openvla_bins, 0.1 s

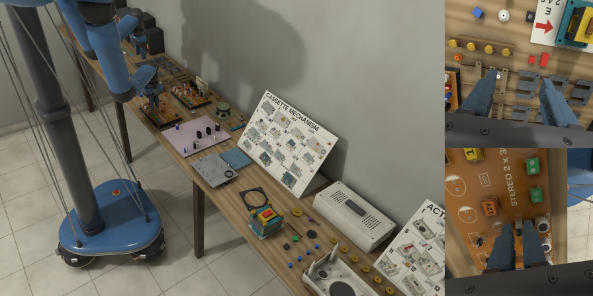R -360 -226 1803, -4 75 66, -81 36 -46, 16. L -464 -533 1941, -5 76 65, -57 -55 60, 60. Base. Camera 1068, 4 -76 -65

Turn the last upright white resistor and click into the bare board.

133 128 124 127 128 128 42 128 128 128 128 128 128 162 128 128 128
